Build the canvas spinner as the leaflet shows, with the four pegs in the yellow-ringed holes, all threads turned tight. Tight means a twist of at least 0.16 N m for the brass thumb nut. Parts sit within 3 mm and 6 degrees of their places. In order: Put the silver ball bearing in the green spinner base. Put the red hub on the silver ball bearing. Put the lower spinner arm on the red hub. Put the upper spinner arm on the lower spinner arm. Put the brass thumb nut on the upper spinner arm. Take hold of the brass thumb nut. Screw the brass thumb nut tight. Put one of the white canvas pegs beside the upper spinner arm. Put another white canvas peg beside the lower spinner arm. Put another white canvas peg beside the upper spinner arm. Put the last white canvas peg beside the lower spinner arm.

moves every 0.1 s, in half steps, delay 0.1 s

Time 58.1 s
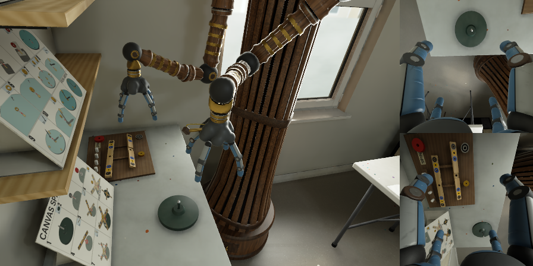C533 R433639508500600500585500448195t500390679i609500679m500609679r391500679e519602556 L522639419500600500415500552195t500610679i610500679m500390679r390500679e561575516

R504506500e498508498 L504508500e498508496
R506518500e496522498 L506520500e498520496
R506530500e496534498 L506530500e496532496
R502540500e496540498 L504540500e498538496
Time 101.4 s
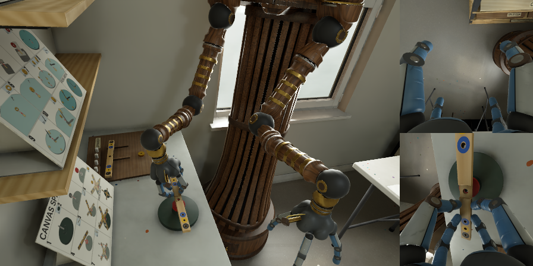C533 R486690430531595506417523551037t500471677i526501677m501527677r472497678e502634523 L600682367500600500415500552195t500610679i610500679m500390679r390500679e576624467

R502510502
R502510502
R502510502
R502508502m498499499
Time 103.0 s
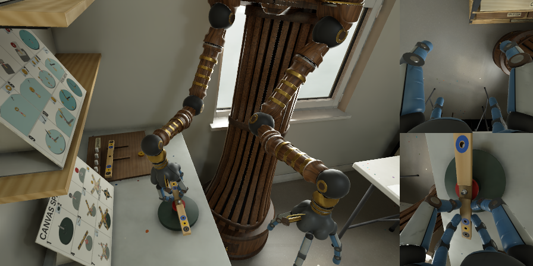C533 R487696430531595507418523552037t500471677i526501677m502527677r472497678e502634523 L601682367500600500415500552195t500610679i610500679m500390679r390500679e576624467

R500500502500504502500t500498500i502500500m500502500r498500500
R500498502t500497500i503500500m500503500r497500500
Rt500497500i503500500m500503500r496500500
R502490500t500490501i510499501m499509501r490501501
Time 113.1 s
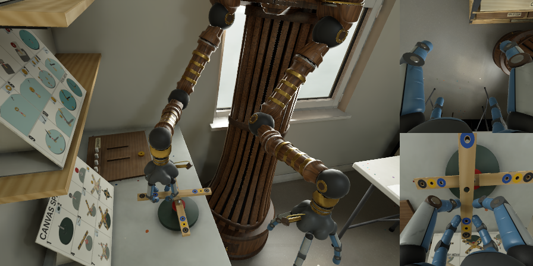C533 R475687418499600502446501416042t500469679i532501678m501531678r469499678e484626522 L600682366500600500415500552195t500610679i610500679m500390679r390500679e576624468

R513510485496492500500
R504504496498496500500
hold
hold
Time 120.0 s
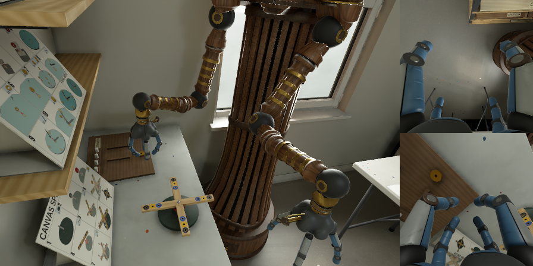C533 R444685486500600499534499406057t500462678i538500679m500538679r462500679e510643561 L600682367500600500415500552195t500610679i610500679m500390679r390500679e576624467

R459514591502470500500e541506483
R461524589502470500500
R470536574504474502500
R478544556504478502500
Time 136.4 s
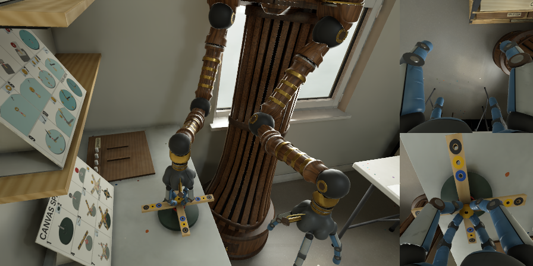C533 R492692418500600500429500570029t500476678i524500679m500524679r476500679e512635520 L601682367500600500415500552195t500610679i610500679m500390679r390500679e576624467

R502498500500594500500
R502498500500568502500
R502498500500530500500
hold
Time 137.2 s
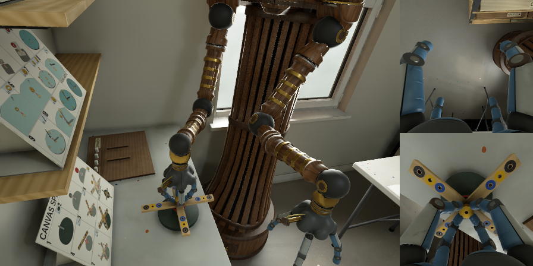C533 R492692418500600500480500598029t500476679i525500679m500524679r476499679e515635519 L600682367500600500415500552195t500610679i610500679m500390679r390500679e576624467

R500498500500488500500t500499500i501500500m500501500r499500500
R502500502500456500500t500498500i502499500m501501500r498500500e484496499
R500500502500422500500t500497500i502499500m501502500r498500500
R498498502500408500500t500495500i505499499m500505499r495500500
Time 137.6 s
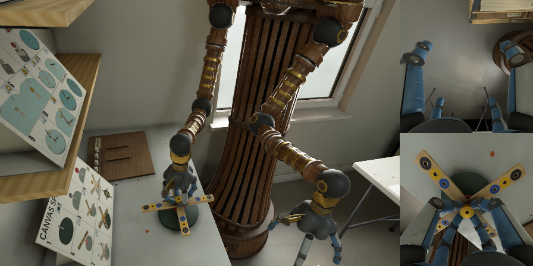C533 R492692418500600500456500590033t500474679i527501680m500527680r474499679e514635520 L601682366500600500415500552195t500610679i610500679m500390679r390500679e576624467

R500498502498406498500
R500498502500404498500i503500500
R500498502500402500500i501500500m500501500r498501500
R500498502500402500500
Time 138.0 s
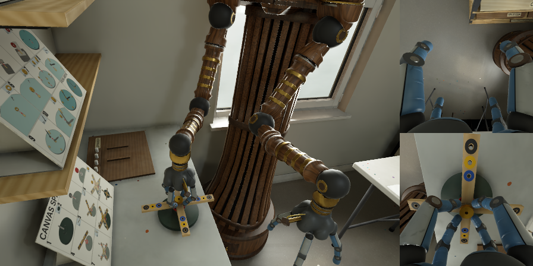C533 R492692418500600500407500537042t500469679i531500679m500531678r470499679e510635520 L601682367500600500415500552195t500610679i610500679m500390679r390500679e576624467

R502498502500402500500
R502498502500402500500
R500498502500402500500e474494498
R500498502500400498500
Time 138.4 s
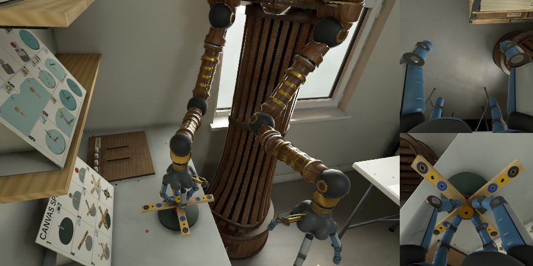C533 R492692418500600500408500462042t500469679i531500679m500531679r469500679e508634521 L601682367500600500415500552195t500610679i610500679m500390679r390500679e576624467

R498498502500400498500
R500498502500402500500
R502498502500402500500
R502498502500402500500
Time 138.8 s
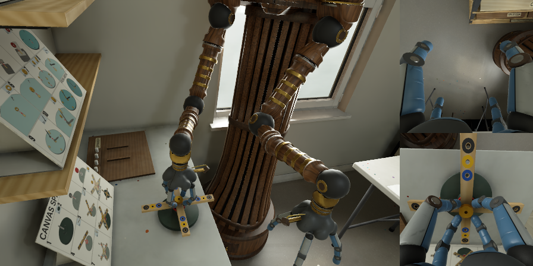C533 R492692418500600500461500408042t500469679i531500679m500531679r469500679e503634522 L600682366500600500415500552195t500610679i610500679m500390679r390500679e576624467

R500498502500402500500
R500498502500402500500e468488496
R500498502502402500500
R500498504502400500500
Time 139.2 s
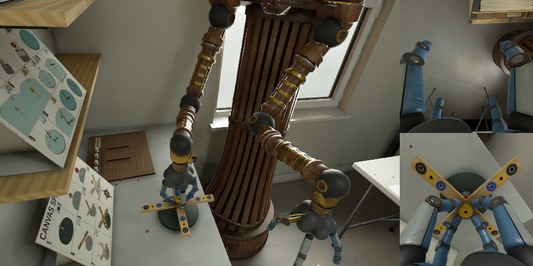C533 R492692418499600500536500407042t500469679i531500679m500531679r469500679e498632522 L601682367500600500415500552195t500610679i610500679m500390679r390500679e576624467

R500498502500400498500
R500498502500402498500
R502498502500400500500
R502498502500398500500
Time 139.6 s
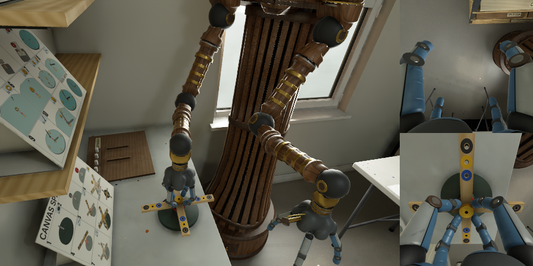C533 R492692418500600500591500458042t500469679i531500679m500531679r469500679e492630522 L600682367500600500415500552195t500610679i610500679m500390679r390500679e576624467

R500498502500398500500e458480497
R498496502500396500500
R500498504500396498500
R502498504500396498500
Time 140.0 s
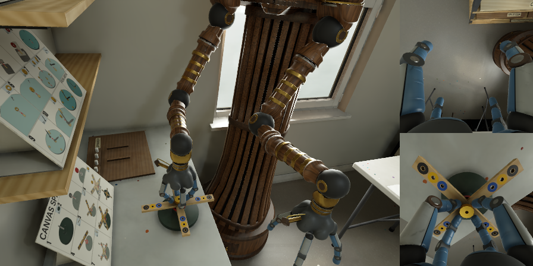C533 R492692418499600500593501537042t500469679i531500679m500531679r469500679e484627522 L600682367500600500415500552195t500610679i610500679m500390679r390500679e576624467

R502496502500396498500
R500496502500400498500
R500498502500434500500
R500498502500476500500
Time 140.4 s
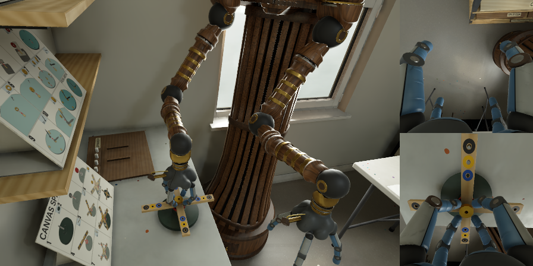C533 R492692418500600500542500591042t500469679i531500679m500531679r469500679e475621522 L600682367500600500415500552195t500610679i610500679m500390679r390500679e576624467

hold
hold
Rt500501500i498500500m500499500r502500500
R502500500500504500500t500505500i495500500m500496500r505500500
R502500500500506500500r505500500
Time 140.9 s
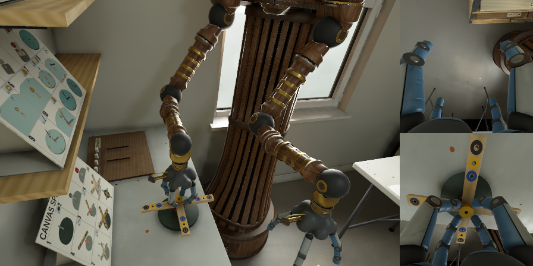C533 R492692418500600500537500593042t500469679i531500679m500531679r469500679e474620522 L600682367500600500415500552195t500610679i610500679m500390679r390500679e576624467

R502498502500506500500t500505500i495500500m500496500r506500500
R502498502t500505500i495500500m500495500r506500500
R502498500500512500500t500505500i495500500r506500500
R502498502500548500500t500499500i499500499m500495500r501500499
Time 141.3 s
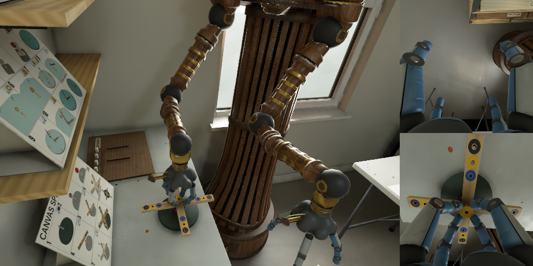C533 R492692418500600500541500591032t500475679i526500679m500527679r475500680e474621521 L600682367500600500415500552195t500610679i610500679m500390679r390500679e576624467

R502500502498586500500t500503498i493500496m499495497r506499496
R502500502498600500500t500507495i488501493m499489494r512498493
R502498502500604500500t500511494i483501492m499486492r516499492
R502498500500604502500
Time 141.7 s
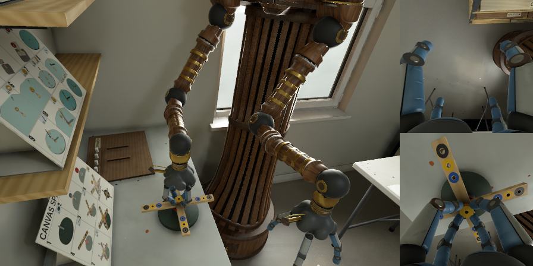C533 R492692418501600500583500556029t500476679i525499679m501525679r476500679e481625523 L600682367500600500415500552195t500610679i610500679m500390679r390500679e576624467

R504498500500604502500i485501493
R504498502500604500500t500510496
R504498502500604500500e525508492
R504498500500602502500
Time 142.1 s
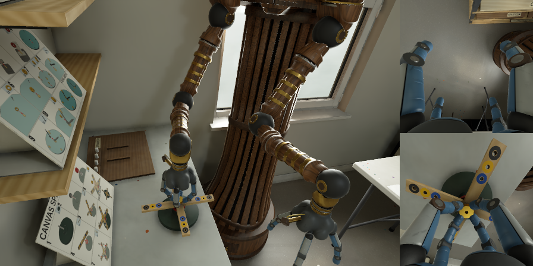C533 R492692418500600500598500478028t500476678i524499679m500524678r477500679e490630523 L600682367500600500415500552195t500610679i610500679m500390679r390500679e576624467

R504498500500598502500
R504498500500598500500
R504498500500598500500
R504498500500598500500
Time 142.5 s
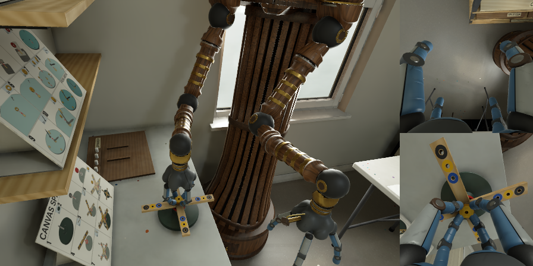C533 R491692418500600500554501416028t500476679i524499679m500524678r477500679e496632522 L600682367500600500415500552195t500610679i610500679m500390679r390500679e576624467

R504498500498598500500
R504498500498598502500
R504498500500600502500
R504498498500600500500
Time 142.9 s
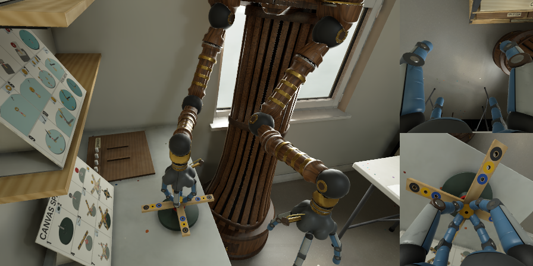C533 R492692418500600500481500402028t500477679i524500679m500524678r477500679e502633522 L600682367500600500415500552195t500610679i610500679m500390679r390500679e576624467

R504498498498598500500e511500493
R504498500498598500500
R502498500498598500500
R504498498500598502500
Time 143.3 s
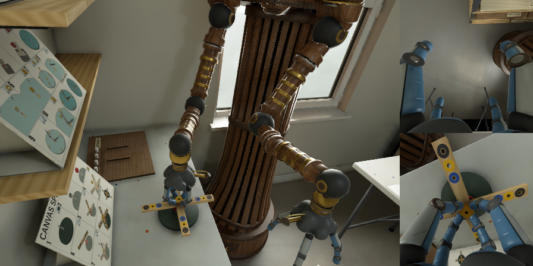C533 R492692418500600501418501443028t500477679i524500679m500524678r477500679e505634521 L600682367500600500415500552195t500610679i610500679m500390679r390500679e576624467

R502498498500598502500
R502498500498598500500
R502498500498598500500
R502498500500598502500
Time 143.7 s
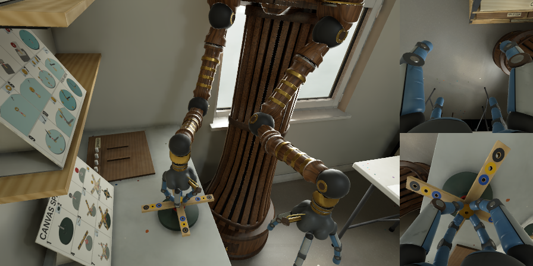C533 R492692418501600501401501516028t500477679i524500679m500525678r477501679e509635520 L601682367500600500415500552195t500610679i610500679m500390679r390500679e576624467

R502498500500598502500
R502498500498598502500t500509495r516498492
R502498500498598500500
R502498500500592500500e503496492
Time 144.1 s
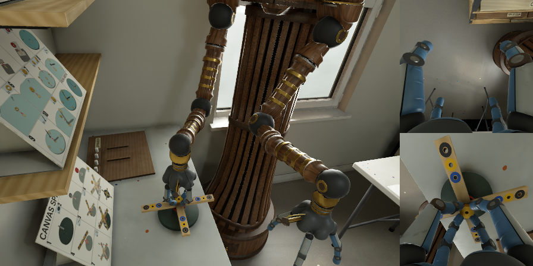C533 R492692418500600500440500580028t500477678i524500679m500525678r477501679e513635520 L601682366500600500415500552195t500610679i610500679m500390679r390500679e576624467

R502498500500556500500
R502498502500518500500
hold
hold
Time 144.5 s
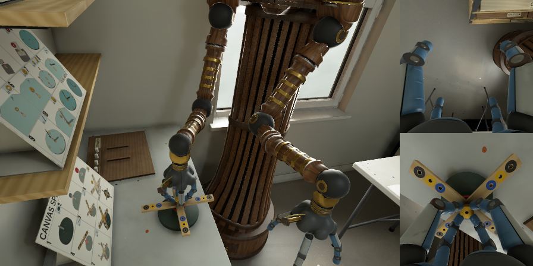C533 R492692418500600500481500598028t500477678i524500679m500525678r477501679e514635520 L600682367500600500415500552195t500610679i610500679m500390679r390500679e576624467

Rt500505497i492500496m500492496r508499496
R502498500500496500500t500501500i499500500m500499500r501500500
Rt500499500i501500500m500501500r499500500
R502498502500488500500t500498500i501500500m500501500r498500500
R502498502500454500500t500498499i502500499m500502499r498500499
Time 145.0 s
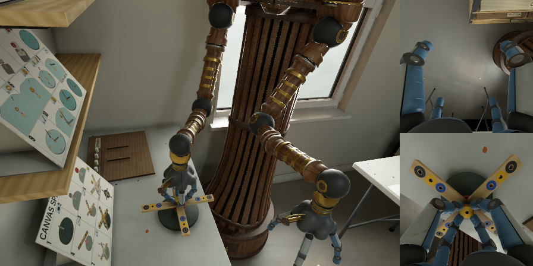C533 R492692418500600500479500598030t500476679i526500679m500526679r476501679e514635519 L601682367500600500415500552195t500610679i610500679m500390679r390500679e576624467

R500498502498418500500t500497500r497500500
R500498502498404500500t500495500i504499499m500506500r494500500
R500498502500402500500t500495501i505499500m500506500
R500498500500402500500i503499500m500504500r496499500
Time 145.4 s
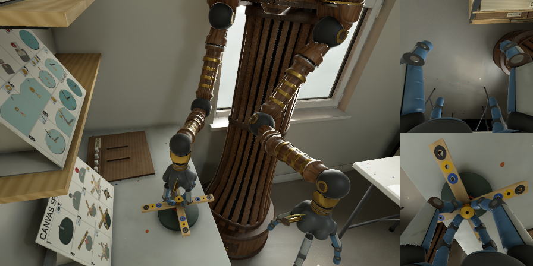C533 R492692418500600500433500574037t500472678i529501679m500529678r473501679e512635520 L601682366500600500415500552195t500610679i610500679m500390679r390500679e576624467

R500498502500402500500m500500501
R500498502500402500500
R500498502500402500500m500498500
R500498502500402500500e474494496
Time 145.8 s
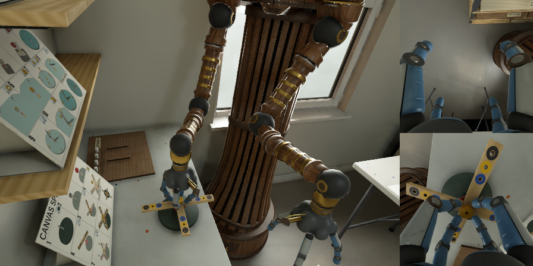C533 R492692418500600500400500506044t500469679i532500679m500533679r469500679e509635520 L601682366500600500415500552195t500610679i610500679m500390679r390500679e576624467

R500498502500402500500
R500498502500402498500
R500498502500402498500
R500498502500402500500
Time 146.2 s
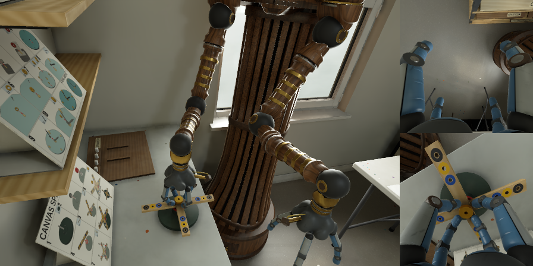C533 R492692418500600500424500435042t500469679i532500679m500531679r469500679e505634521 L601682367500600500415500552195t500610679i610500679m500390679r390500679e576624467

R500498502500402500500
R500498502500402500500
R502498502500402500500e470490496
R502498502500402500500
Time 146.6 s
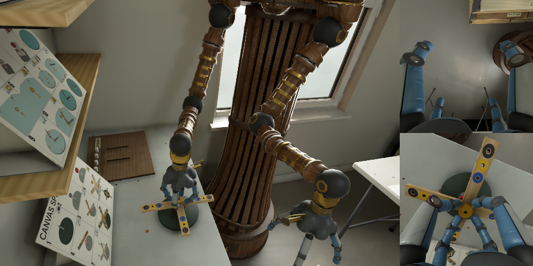C533 R492692418500600500490500401042t500469679i532500679m500531679r469500679e501633522 L601682367500600500415500552195t500610679i610500679m500390679r390500679e576624467

R498498504500402500500
R500498504500402500500
R500498502500400500500
R502498502500398500500
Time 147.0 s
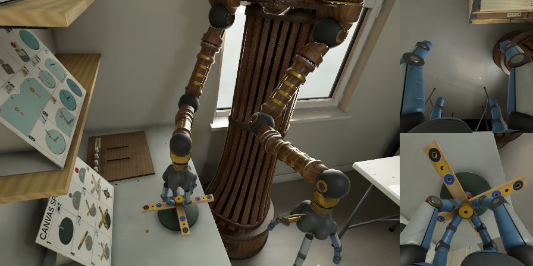C533 R492692418500600500562500421042t500469679i532500679m500531679r469500679e496632522 L600682367500600500415500552195t500610679i610500679m500390679r390500679e576624467

R502498502500398500500e462482493
R500498502500398500500
R498498502500398500500
R500498502500398500500
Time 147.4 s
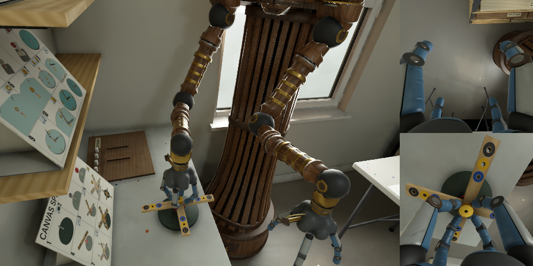C533 R492692418499600500599501490042t500469679i532500679m500531679r469500679e488629523 L601682366500600500415500552195t500610679i610500679m500390679r390500679e576624467

R502498502500398500500
R502496502500396498500
R500496502500396498500
R498498502500408500500
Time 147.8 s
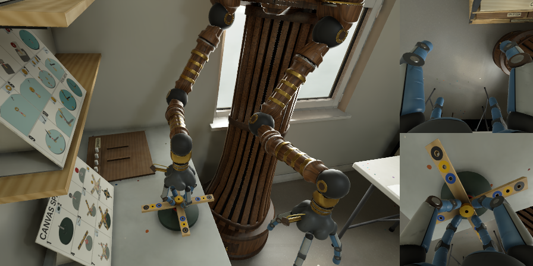C533 R492692418500600500576500565042t500469679i532500679m500531679r469500679e480625522 L600682367500600500415500552195t500610679i610500679m500390679r390500679e576624467

R500498502500446500500
hold
hold
R502498502
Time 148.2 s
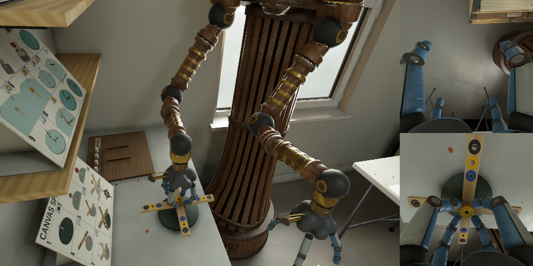C533 R492692418500600500541500591042t500469679i532500679m500531679r469500679e475621522 L600682367500600500415500552195t500610679i610500679m500390679r390500679e576624467

Rt500504500i497500500m500497500r503500500
R502500502500502500500t500505500i496500500m500495500r505500500
R502500502500504500500t500506500i496500500r505500500
R502498502500504500500t500506500i495500500m500495500r505500500
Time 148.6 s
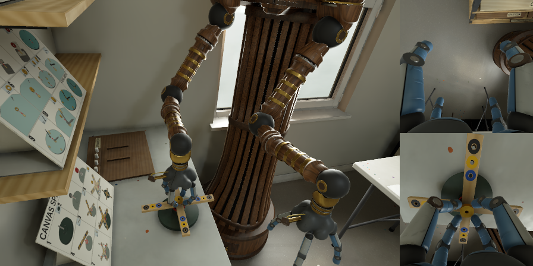C533 R492692418500600500542500591037t500472679i530500679m500529679r471500679e475621522 L600682367500600500415500552195t500610679i610500679m500390679r390500679e576624467

R500498502500504500500t500506500i495500500m500495500r505500500
R502500502500506500500t500500499i495500500m500495500r505500500
R502500504500514500500i500501500m500500499r506500500
R502500502500550500500t500506497i495501497m500495497r504500497
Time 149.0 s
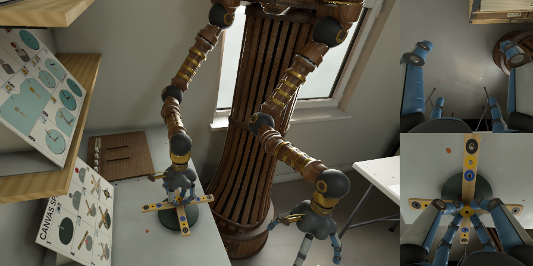C533 R492692418500600500546500589030t500476680i526500680m500526680r476500679e476622522 L600682367500600500415500552195t500610679i610500679m500390679r390500679e576624467

R502500502500588500500t500511496i490501495m499490495r509500495
R500500502500602500500t500513495i485500492m499486493r513499492e534518499
R502498502500604502500t500513494i484500492m499485493r514498492
R504498502500604502500
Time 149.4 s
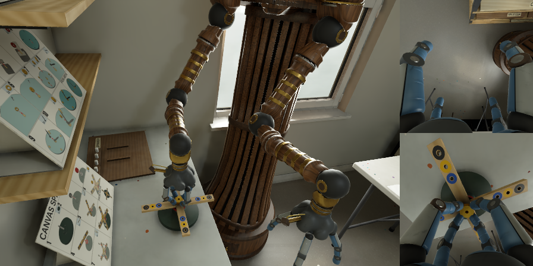C533 R492692418501600500586500550028t500477679i525500679m500525679r477501679e482626522 L600682366500600500415500552195t500610679i610500679m500390679r390500679e576624467

R504498502500602500500i485500493m500485493
R504498502500602500500
R504498502500602502500
R504498502500602502500
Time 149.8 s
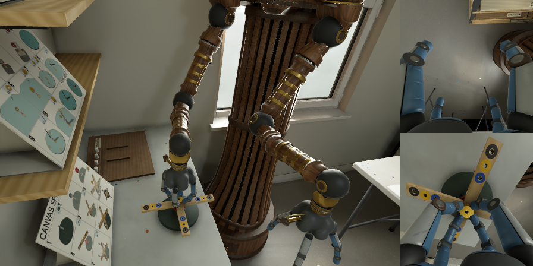C533 R491692418500600500596500473027t500477679i525500679m500524678r477500678e490630523 L600682367500600500415500552195t500610679i610500679m500390679r390500679e576624467

R504498500500602500500
R504498500500600500500
R504498500500598500500e517504493
R504498500498598500500
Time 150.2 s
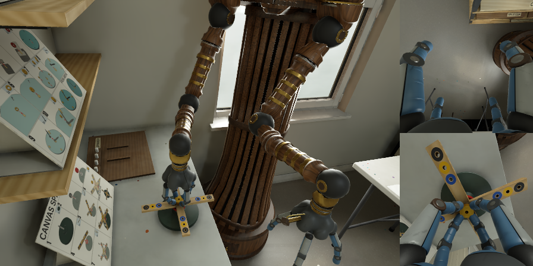C533 R491692418500600501548501412027t500477679i525500679m500524678r477500678e497632522 L600682367500600500415500552195t500610679i610500679m500390679r390500679e576624467

R504498500498598502500
R504498500500598502500
R504498498500598500500
R504498498498598500500
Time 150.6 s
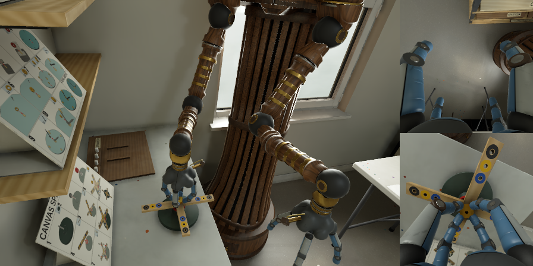C533 R492692418500600501474501403027t500477679i524500678m499524679r477500678e502634521 L600682367500600500415500552195t500610679i610500679m500390679r390500679e576624467

R504498498498598500500i486498493m502486493r515498492
R504498498500598500500
R502498498500598502500
R502498498498596502500e508498495
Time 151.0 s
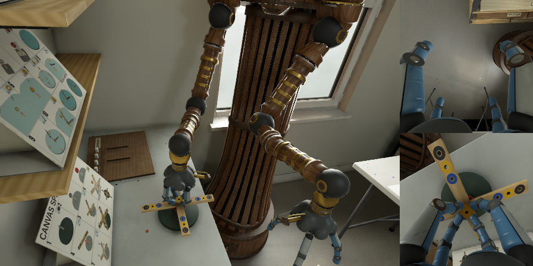C533 R492692418501600501414501449027t500477679i524500678m499524679r477500679e507634521 L600682367500600500415500552195t500610679i610500679m500390679r390500679e576624467

R502498500498596500500
R502498500498598500500
R502498498500598502500
R502498498500598502500
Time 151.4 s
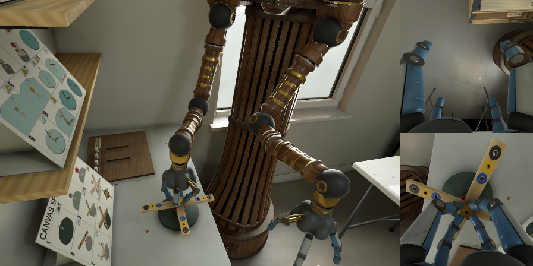C533 R492692418501600500402501522027t500477679i524500678m500524678r477500678e510635521 L601682367500600500415500552195t500610679i610500679m500390679r390500679e576624467

R502498500500598500500r515497493
R502498500498598500500
R502498500500598502500
R502498500500586502500
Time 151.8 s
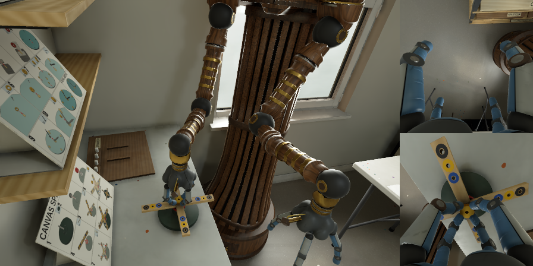C533 R492692418501600500445500583027t500478679i525500679m500525679r477501679e513635520 L601682366500600500415500552195t500610679i610500679m500390679r390500679e576624467

R500498500500548500500
hold
hold
Rt500510495i486499493m500487494r513496493
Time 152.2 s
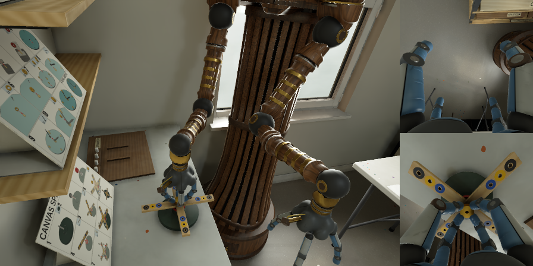C533 R492692418500600500482500598027t500477679i525500679m501525679r477501679e515635519 L601682367500600500415500552195t500610679i610500679m500390679r390500679e576624467

R502498502500496500500t500505498i494500497m500494498r506498497
R502498502500494500500t500499500i501500500m501500500r499500500
R500500502500488500500m500501500
R500500502500456500500t500498500i501499500m500502500r498500500
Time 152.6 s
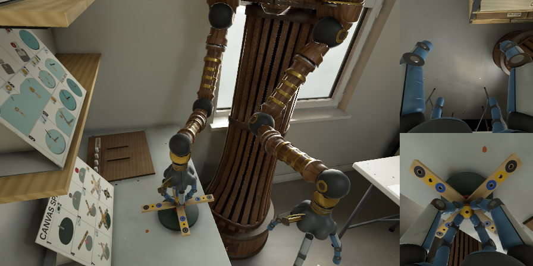C533 R492692418500600500480500598029t500477679i526500679m500525679r477500679e515635519 L601682367500600500415500552195t500610679i610500679m500390679r390500679e576624467

R502500502500420500500t500498500i502499500r498500500
R502498502498406500500t500496499i504499499m501503499r496500499e478496500
R500498502498404500500t500493499i506500499m501506499r493500499
R498498502500402500500t500495500i505500500m501506499r495500500
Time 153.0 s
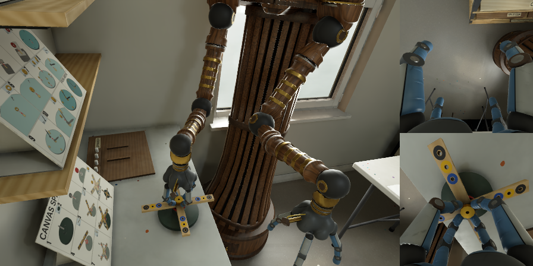C533 R492692418500600500434500575036t500474679i529500679m500529680r474500679e512635520 L601682366500600500415500552195t500610679i610500679m500390679r390500679e576624467

R500498502500402500500i501500500m500503500
R500498502500404500500m499499500
R502500502500404498500
R500500502500402498500
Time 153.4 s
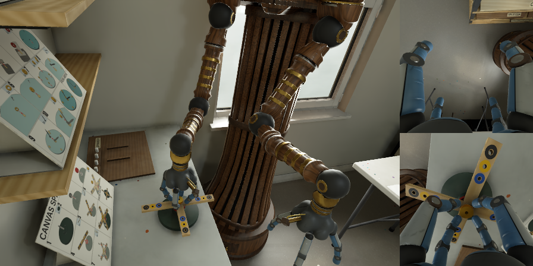C533 R492692418500600500400500509045t500469679i532500678m500533679r469500679e509635521 L601682366500600500415500552195t500610679i610500679m500390679r390500679e576624467

R500498502500402500500
R500498502500404500500
R500498502500404500500e474492496
R500498502500404500500
